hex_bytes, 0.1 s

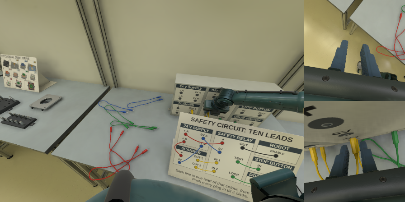R 342 478 464, 11 89 44, 97 0 -23, 22. L -472 218 112, -11 89 45, 97 0 23, 25. Base. Head -13 40. Camera 586, 0 64 77, 100 0 0

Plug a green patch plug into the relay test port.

8207EE7427FC7ED7FFCDA800800800800800800C6A800800800800800
